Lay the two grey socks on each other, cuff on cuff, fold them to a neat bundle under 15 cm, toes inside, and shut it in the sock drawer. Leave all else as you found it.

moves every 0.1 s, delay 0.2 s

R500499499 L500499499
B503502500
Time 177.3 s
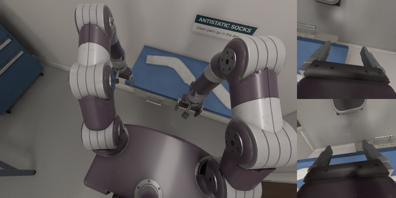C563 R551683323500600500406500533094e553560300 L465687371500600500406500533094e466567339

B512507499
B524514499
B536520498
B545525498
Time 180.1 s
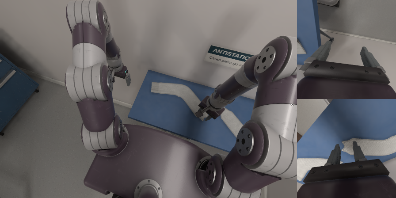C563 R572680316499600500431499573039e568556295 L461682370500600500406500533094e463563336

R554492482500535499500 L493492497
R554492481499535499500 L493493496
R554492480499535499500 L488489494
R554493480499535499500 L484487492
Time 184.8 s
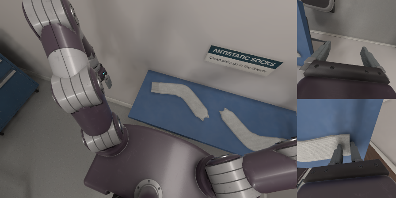C563 R679693279499600500599501489026e630590265 L437671359500600500406500533094e449554325

hold
R500505499500500500495
hold
R500506499500500500497
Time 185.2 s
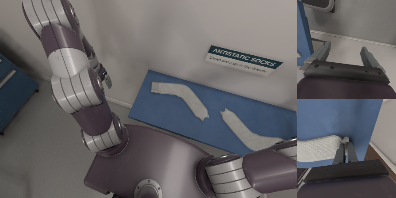C563 R679693279500600500599500489013e630590265 L437671359500600500406500533094e449554325

hold
R500505499500500500497
hold
hold
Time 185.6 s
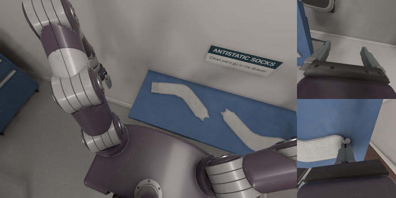C563 R679693279500600500599500489004e630590265 L437671359500600500406500533094e450554325

R500506499500500500504
hold
hold
hold
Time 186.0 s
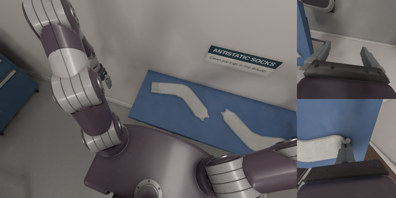C563 R679693279500600501599501489003e630590265 L437671359500600500406500533094e449554325

hold
R498490498500500498500
R496474497500500497500
R492457495500500497500
R485450492500500498500
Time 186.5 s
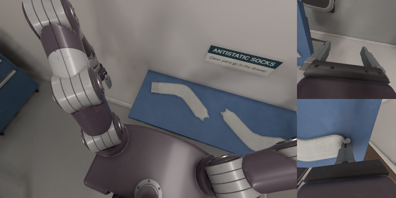C563 R678691279501600501599499489003e628588265 L437671358500600500406500533094e449554325

R478449488501500498500
R473451485501500498500
R471453483500500498500
R470453482
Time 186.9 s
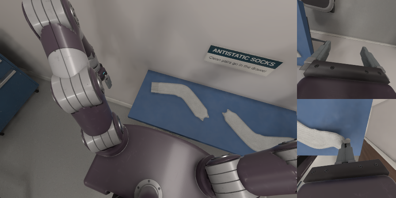C563 R671672275506600502599494489003e620570262 L437671358500600500406500533094e449554325

R470454482500500499500
R470454482500500499500
R470453483500500498500
R475453486500498498500
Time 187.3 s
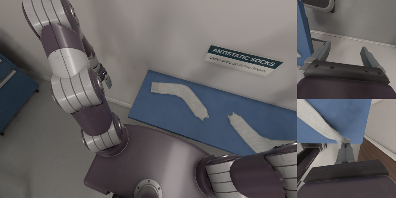C563 R661655269509600502599491489003e605552257 L437671359500600500406500533094e449554325

R492461499499486496500
R512471513497474494500
R529484527496467493500
R536493535497465493500
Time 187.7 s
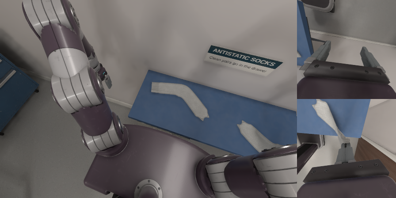C563 R654636266515599503599485503003e590541253 L437671359500600500406500533094e450554325

R531498541497464492500
R521498544497464492500
R510498548497465492500
R503498551497464493500
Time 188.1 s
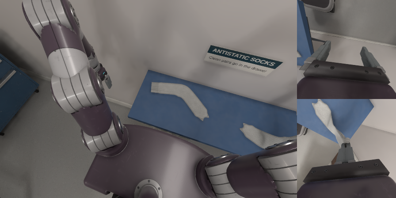C563 R666633281522597506583478551003e594544258 L436671358500600500406500533094e449554325

R496499553496464493500
R490499552496464493500
R481499549496464495500 L499499499
R473498545495464497500
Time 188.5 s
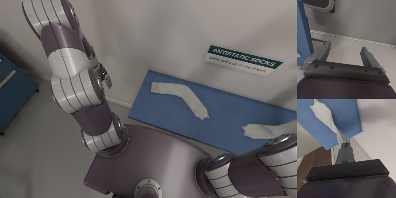C563 R667633302527596513545476586003e596547265 L437671358500600500406500533094e449554325

R465498542494464498500
R460499539494464498500
R456499533494464498500
R454499525494464498500
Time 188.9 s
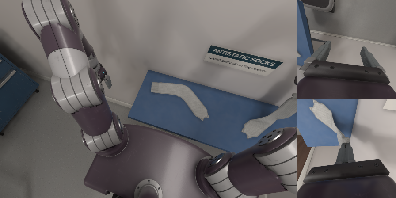C563 R655633321524596517495483598003e593547273 L436671358500600500406500533094e449554325

R451499516494464498500
R450499508494464499500
R449498502493464499500
R449499497493464499500
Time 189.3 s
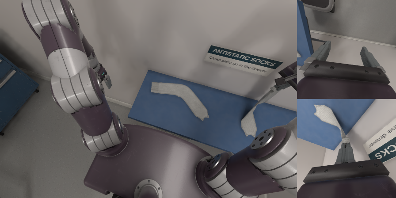C563 R636633331518596519447493584003e585545275 L437671358500600500406500533094e449554324

R449499491493465499500
R450499484493466500500
R452499476493469501500
R455500470493472502500
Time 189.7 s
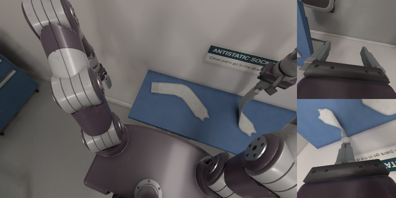C563 R615633329512598517412503548003e576541272 L437671358500600500406500533094e449554324

R461500470493476502500
R468499474494480502500
R476499480495485501500
R483500486497490501500
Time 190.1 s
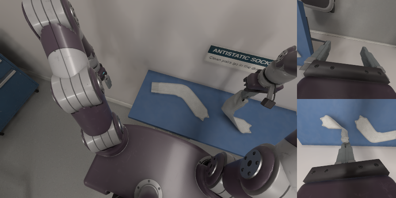C563 R598633319506599511401505511003e567537264 L437671358500600500406500533094e449554325

R491500491498495501500
hold
hold
hold
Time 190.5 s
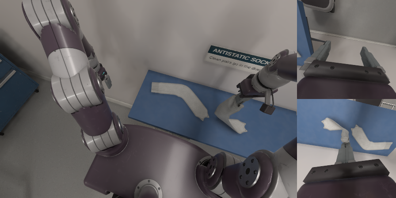C563 R592633314504600507400504498003e564536260 L437671358500600500406500533094e449554325

hold
hold
R501500498
hold
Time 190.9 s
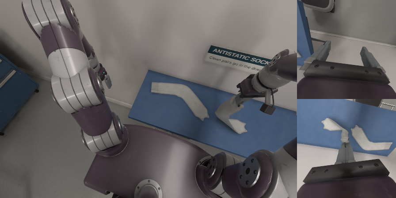C563 R592633314504600507400504498003e564535260 L437671358500600500406500533094e449554325

hold
hold
R500499499
hold
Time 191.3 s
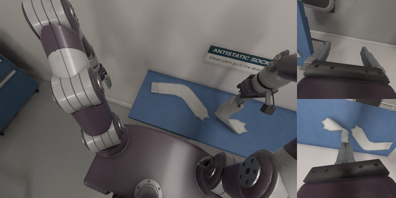C563 R593633314504600507400504498003e564536260 L437671358500600500406500533094e449554325

hold
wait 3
R487501504
R472503511500501501500
R462504518501501502500
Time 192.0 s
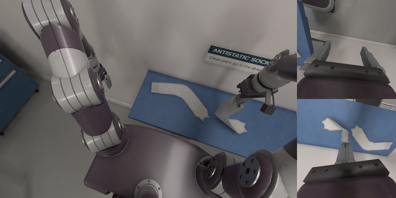C563 R592633314504600507400504498003e564536260 L437671358500600500406500533094e449554325

R458504523501502502500
R461504531503505502500
R466504539504509503500
R472504545505511503500
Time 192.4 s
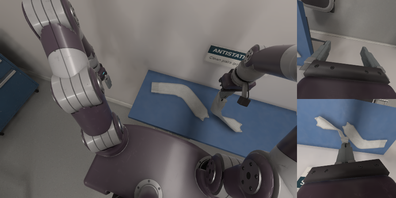C563 R579634321503600507400503500003e561536263 L437671358500600500406500533094e449554325

R476506548506511502500
R480512548507509502500
R482519547509506501500
R484525545511503500500
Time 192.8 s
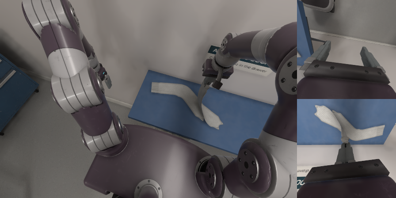C563 R565637341502599513401500516003e559540275 L437671358500600500406500533094e449554325

R485530542512501500500
R484533538512500499500
R480535533510499499500
R472535524503497500500
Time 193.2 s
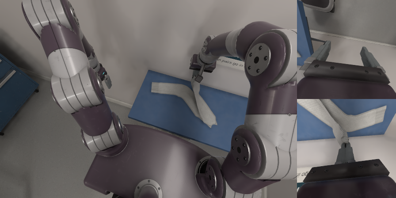C563 R558648360503597526402498520003e557548290 L437671358500600500406500533094e449554324

R466535514497495500500
R461534507493494500500
R459534502491494500500
R457532497489496501500
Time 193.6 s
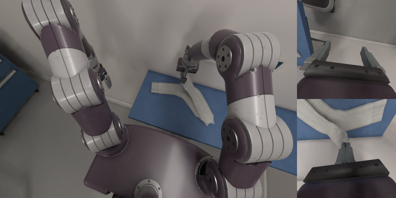C563 R546663369503596527401499516003e551559302 L437671358500600500406500533094e449554324

R456529494487498502500
R459526492486499502500
R464524492487499502500
R470523493492499502500
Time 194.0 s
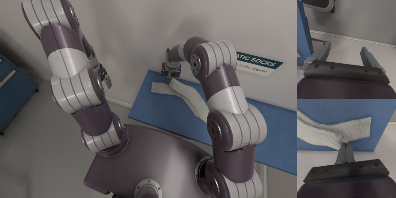C563 R528676368502599510401501511003e541572311 L437671358500600500406500533094e449554324

R476523496
R483519497
R489513498
R494506498
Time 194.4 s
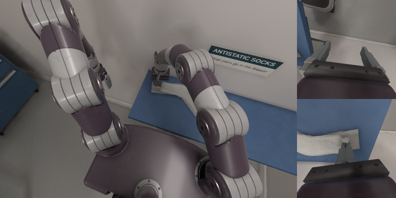C563 R517685366500600500401500510003e534584315 L437671358500600500406500533094e450554324

hold
hold
hold
hold
R501499499500500500540
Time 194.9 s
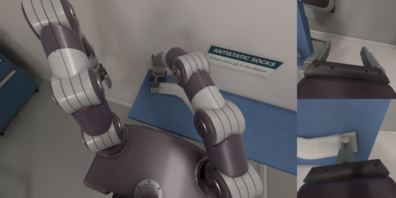C563 R514689366500600500401500510003e532587316 L437671358500600500406500533094e450554324

R501499499500500500540
R500499499500500500538
hold
hold
hold
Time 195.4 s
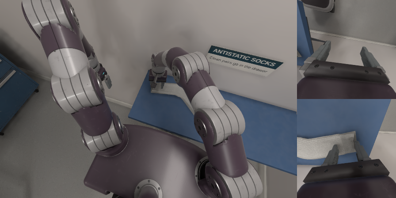C563 R514689366500600500401500510052e532587316 L437671358500600500406500533094e450554324

R501497499
R503484498503500501500
R507471497505501502500
R514467492505503502500
R522472486504505501500
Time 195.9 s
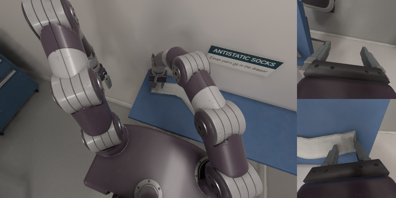C563 R514688366500600500401500510052e532585315 L437671358500600500406500533094e450554324

R528483481501511500500
R531493478499516500500e515479493 Le500501500
R536498475498518500500
R540499472498518500500
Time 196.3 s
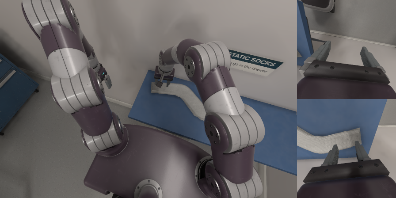C563 R522676361498600507402496518052e538571309 L437671358500600500406500533094e450554324

R542499470498519500500
R542499470498519500500
R541499470498519500500
R541499470498519500500
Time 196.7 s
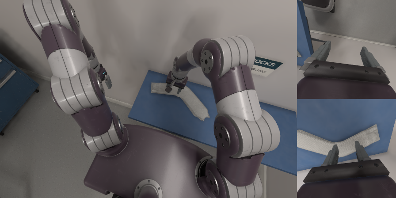C563 R538676351499600506410496544052e546564305 L437671358500600500406500533094e449554324

R542499470497519499500
R542499470497519499500
R541499471498518500500
R538499472498517500500
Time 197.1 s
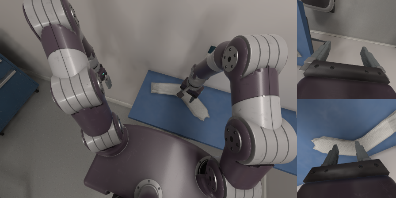C563 R555676339499600504425497566052e556559301 L437671358500600500406500533094e449554324

R534499475498515499500
R528499480499512499500
R521499485499509499500
R515499489499507500500
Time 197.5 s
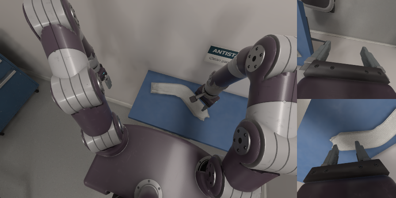C563 R570676328499600501443499582052e565556296 L437671358500600500406500533094e449554324

R508500494
R503500497
hold
hold
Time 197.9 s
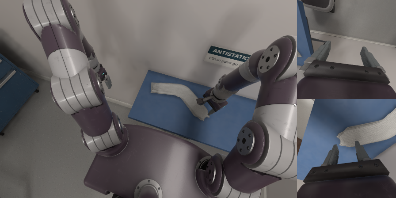C563 R577676324499600500452499588052e569556294 L437671358500600500406500533094e449554324

R500514499
R500530499
R501536499
R501533499
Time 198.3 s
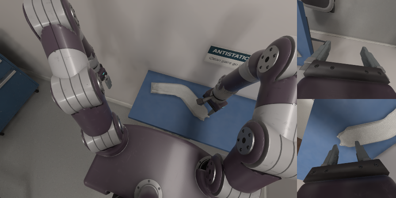C563 R577678324500600500452500588052e570557296 L437671358500600500406500533094e449554325

R500526499
R500518498
R500509499
hold
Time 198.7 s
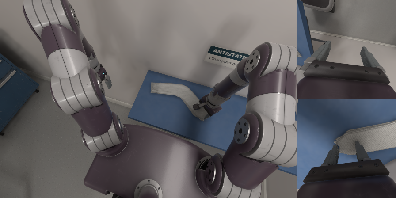C563 R577692323499600500452500588052e572568303 L437671358500600500406500533094e449554324

hold
hold
hold
hold
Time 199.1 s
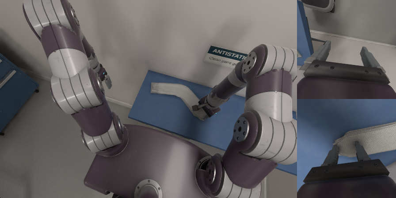C563 R577694324500600501452499588052e572570305 L437671358500600500406500533094e449555325

R500502498499500499493
hold
hold
R501502498499500500493
hold
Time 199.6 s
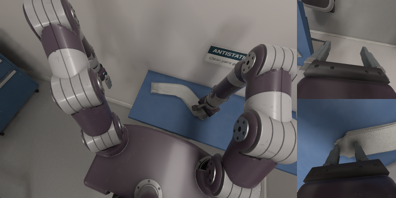C563 R577694324500600501452500588045e572570305 L437671358500600500406500533094e449555325

R501502497499500500493
hold
R500502497499500500493
hold
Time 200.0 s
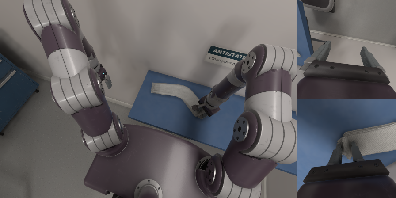C563 R577694324500600501452500588032e572570305 L437671358500600500406500533094e449555325

R501502497500500500493
hold
R500502497499500500493
hold
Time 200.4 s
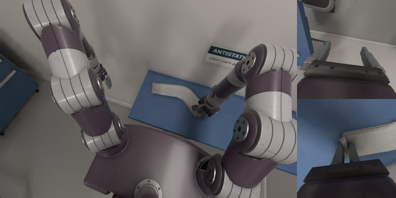C563 R577694324500600501452499588019e572570305 L437671358500600500406500533094e449554324

R501502497499500500495
hold
R500502498499500500497
hold
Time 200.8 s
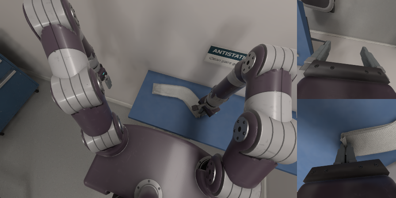C563 R577694324500600501452500588008e572570305 L437671358500600500406500533094e449555324

hold
hold
R501502498500500500497
hold
R500502498500500500504
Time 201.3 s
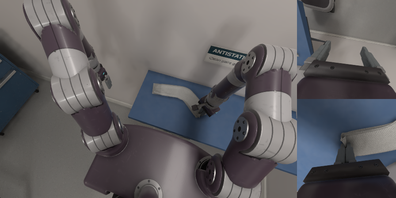C563 R577694324500600500452500588006e572570305 L437671358500600500406500533094e449555325

hold
hold
hold
hold
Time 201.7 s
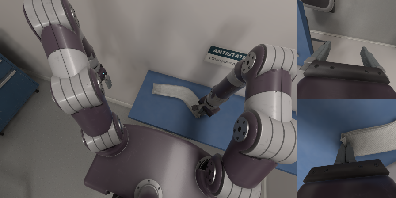C563 R577694324500600501452500588006e572570305 L437671358500600500406500533094e449555325

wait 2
R499488501
R496473505499499500500
R492466513500495500500
R487466518500490501500
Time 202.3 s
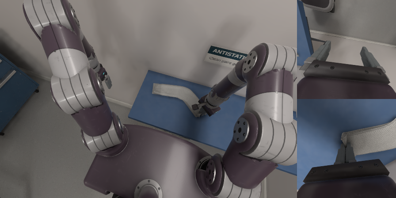C563 R577692324500600500452500588006e571568304 L437671358500600500406500533094e449555324

R484465523499486501500
R483465527499484500500
R482470528500483500500
R481477527500482501500
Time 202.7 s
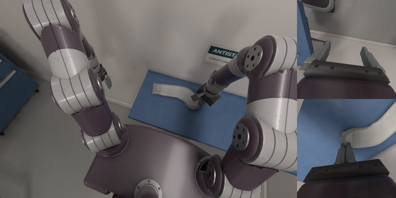C563 R571676333500600500440500580006e566559299 L437671358500600500406500533094e449554324

R481485526500482501500
R481492526500482501500
R482497523501482500500
R481502520501482500500
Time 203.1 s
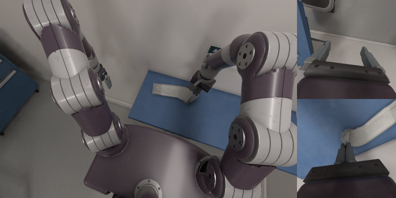C563 R563668344500600499422501562006e561557300 L437671358500600500406500533094e449554324

R477509518501483501500
R472516517501483501500
R469524513501485500500
R470530509500488500500
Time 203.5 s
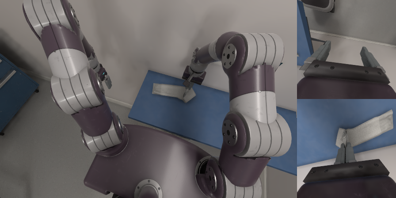C563 R554670353500600500408500540006e556561305 L437671358500600500406500533094e449554324

R476532505501493501500
R484529502501497501500
R491523500
R495517499
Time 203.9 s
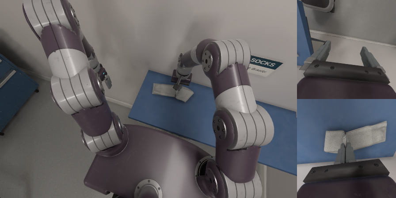C563 R543681357501600499404501527006e549572311 L437671358500600500406500533094e450554324

R498509499
hold
R500499499
hold
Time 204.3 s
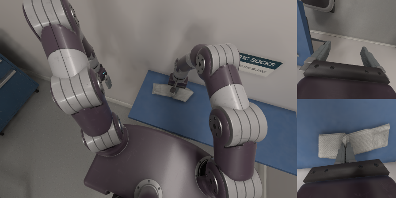C563 R540689357500600500404500526006e547577314 L437671358500600500406500533094e449554324

R501499499500500500540
R501499499500500500540
R501499499500500500534
hold
R499499499
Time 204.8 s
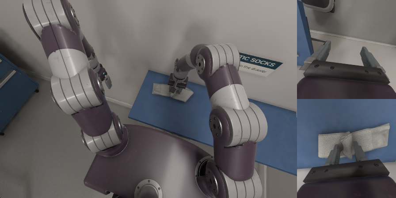C563 R540688357500600500404500526048e547577314 L437671358500600500406500533094e449554324

R493499500
R487499502500499500500
R480500504500497500500
R474500505500497500500
